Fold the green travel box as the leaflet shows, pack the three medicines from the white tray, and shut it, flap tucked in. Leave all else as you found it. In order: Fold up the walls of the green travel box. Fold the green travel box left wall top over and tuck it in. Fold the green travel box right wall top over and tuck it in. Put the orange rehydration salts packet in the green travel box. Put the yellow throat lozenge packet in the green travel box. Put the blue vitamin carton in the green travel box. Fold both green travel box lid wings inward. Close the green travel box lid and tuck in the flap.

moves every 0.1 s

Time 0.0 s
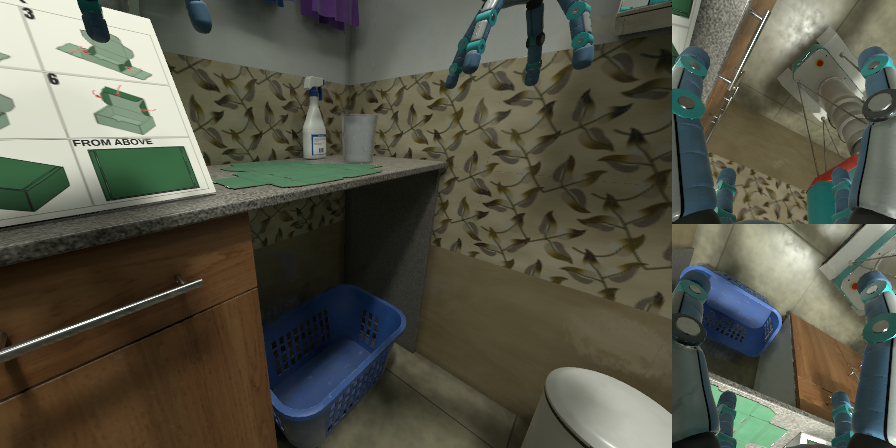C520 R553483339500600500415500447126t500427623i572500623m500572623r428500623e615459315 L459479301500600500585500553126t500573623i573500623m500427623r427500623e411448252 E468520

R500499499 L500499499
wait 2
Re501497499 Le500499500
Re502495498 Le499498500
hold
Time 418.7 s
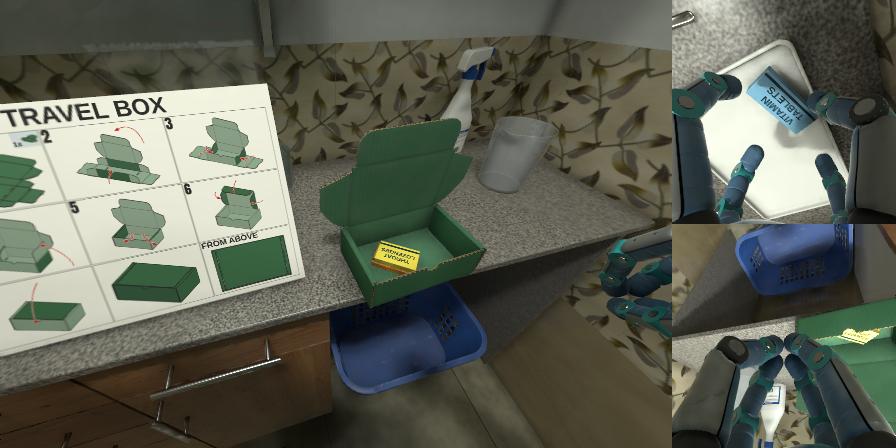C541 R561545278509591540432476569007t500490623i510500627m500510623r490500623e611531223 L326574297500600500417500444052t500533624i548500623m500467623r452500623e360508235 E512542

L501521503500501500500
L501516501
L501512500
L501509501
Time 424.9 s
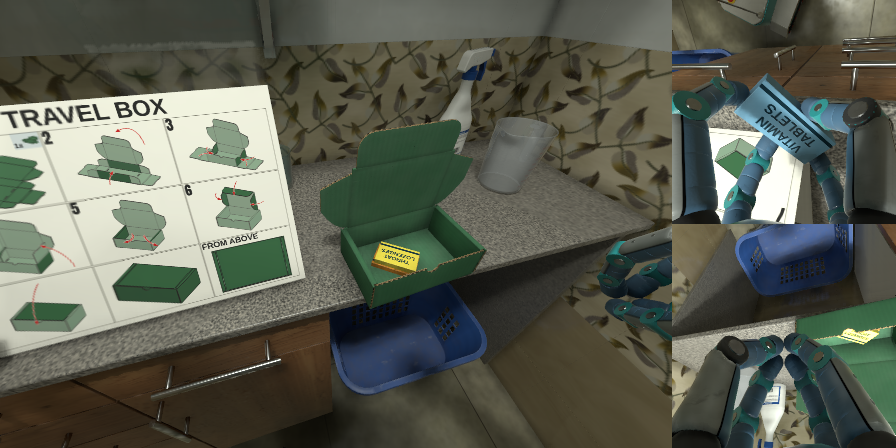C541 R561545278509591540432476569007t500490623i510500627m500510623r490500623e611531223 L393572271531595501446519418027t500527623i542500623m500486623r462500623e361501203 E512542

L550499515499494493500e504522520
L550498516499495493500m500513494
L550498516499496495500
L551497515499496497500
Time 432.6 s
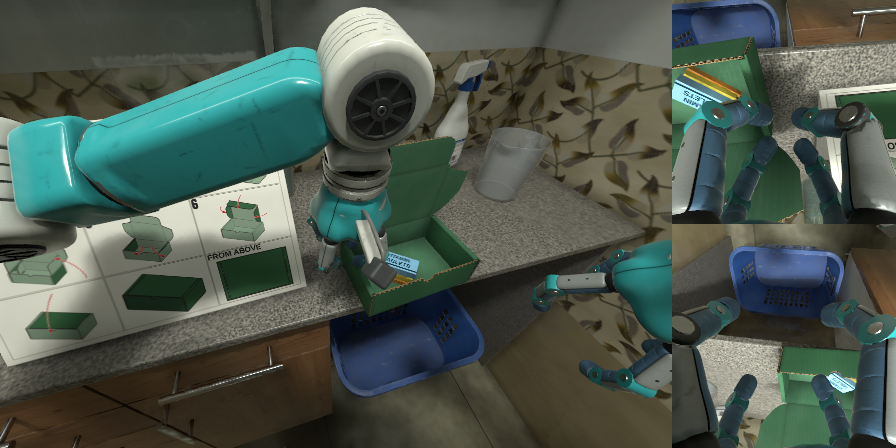C541 R565561280506596527411493546077t500451623i543500623m500541623r459500623e618525223 L502563305495598518442512419022t500518621i521500621m500483620r479500621e436526288 E512542

R500500499t500508500i488500500m500488500r512500500 L464495485502516502500t500507503i504500503m500493504r497500503e456483518
R500499499500500500500t500508500i488500500m500488500r512500500 L465496488501518502500m500494503e458479517
Rt500511500i487500500m500488500r512500500 L465496490501518502500i507500503e459483509
Rt500512500i492500500m500495500r505500500 L466496491501518501500e460488501
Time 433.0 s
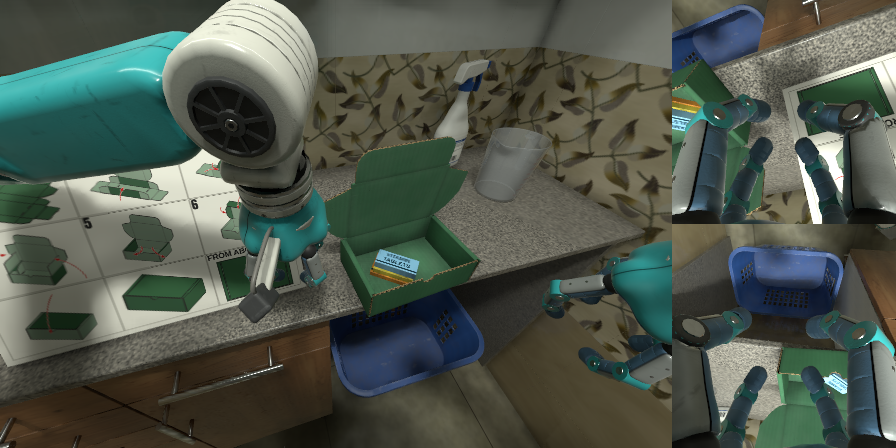C541 R565561280506596527411493546053t500462623i529500624m500528623r472500623e619525223 L487562300498598521423512438033t500523623i523500623m500477623r478500623e418518294 E512542

Rt500512500i494500500m500495500r505500500 L466497490501519501500e460489498
Rt500512500i496500500m500497500r503500500 L465497490501519501500r499500500e459486496
Rt500507498i487500496m500487496r513500496 L466496490501518501500
Rt500503500i498500500m500498500r502500500 L466496490502518501500
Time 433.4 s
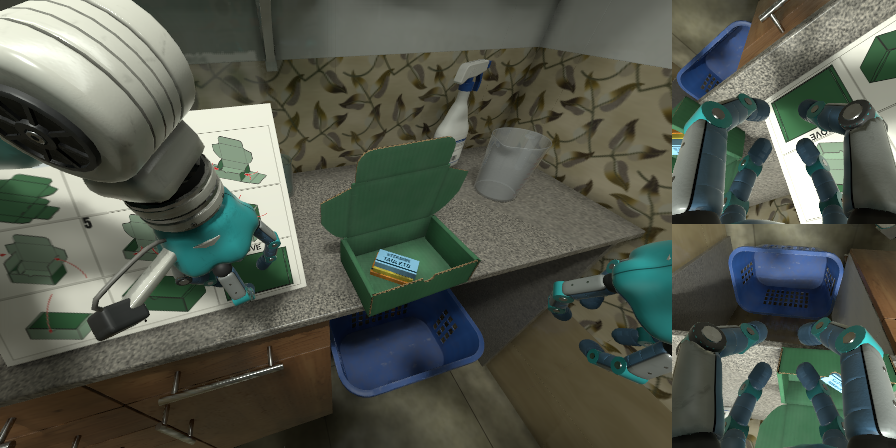C541 R565561280506596527411493546033t500474623i521500622m500521622r479500622e619525223 L471560296504597523408512463034t500524623i523500623m500477623r477500623e400512292 E512542

Rt500507498i491500497m500491497r509500497 L473497492502514501500
Rt500515494i483500491m500483491r517500491
Rt500501500i500500499m500501500r499500500 L498499499
Rt500496502i508500503m500508503r492500503
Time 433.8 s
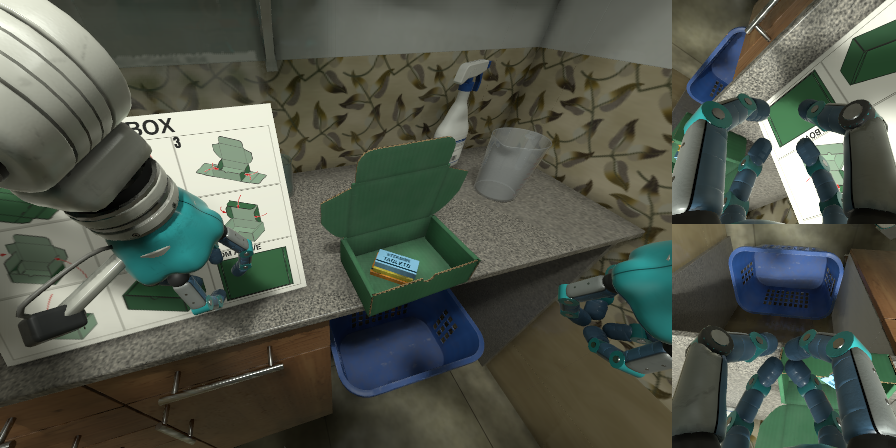C541 R565561280506596527411493546017t500482620i512500618m500513619r488500619e619525223 L466560294505597524405512471034t500524623i523500623m500477623r476500623e391509290 E512542

hold
Rr492500503 L500499500500500500500e500505496
Le500516488
L500499499e500525480
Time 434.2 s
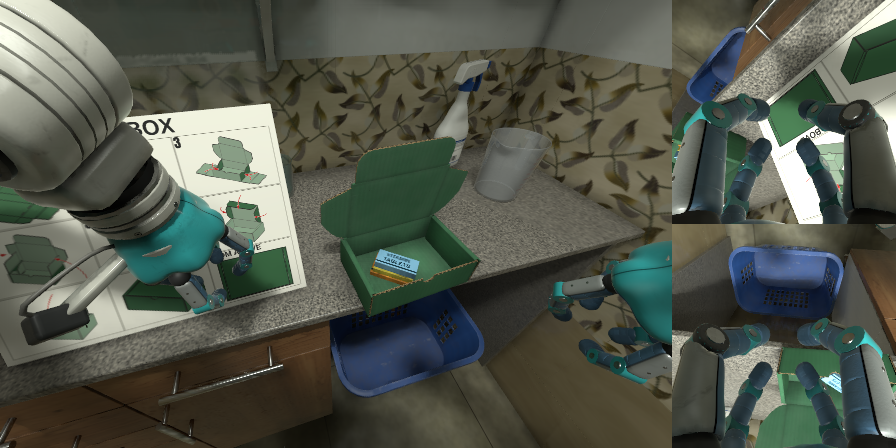C541 R565561280506596527411493546033t500476623i523500623m500523623r477500623e619524223 L466560295505597524405512471034t500524623i523500623m500477623r476500623e391512288 E512542

Le502527477
Le504526477
Le505525477
Le504516484
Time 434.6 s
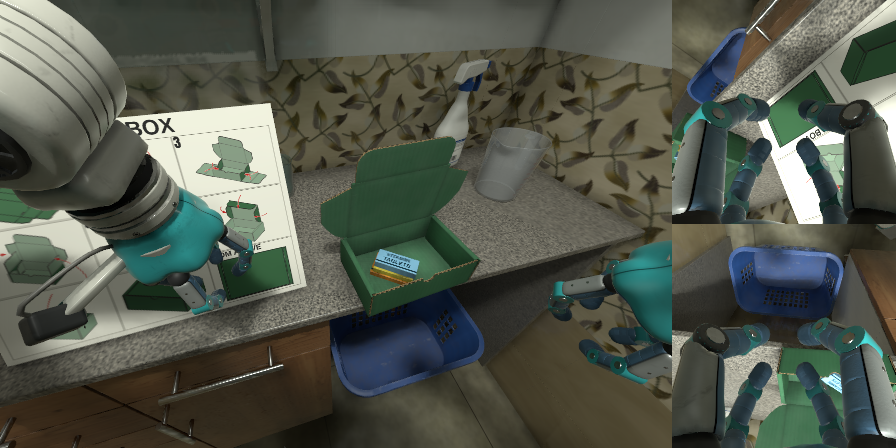C541 R565561280506596527411493546034t500476623i523500623m500523623r477500623e619525223 L466560295505597524405512471034t500524623i523500623m500477623r476500623e393523278 E512542

hold
hold
hold
B499500503
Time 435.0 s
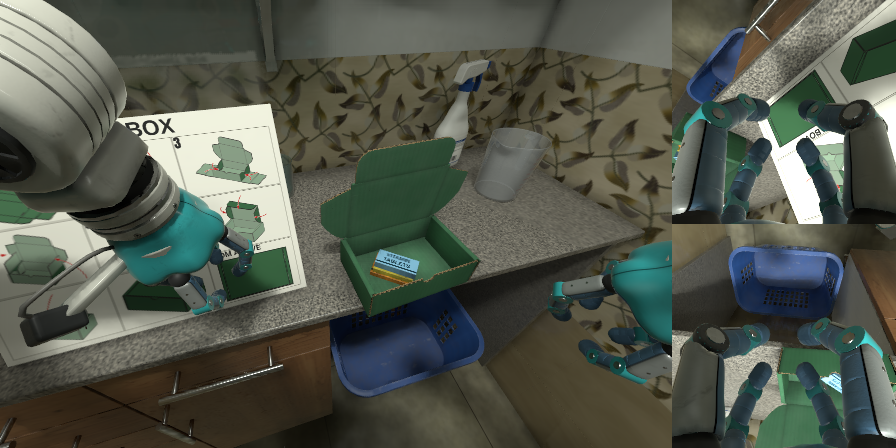C541 R565561280506596527411493546034t500476623i523500623m500523623r477500623e619525223 L466560295505597524405512471034t500524623i523500623m500477623r476500623e393525276 E512542

B494500512
B486500528
L498498496 B479500543
B474501555
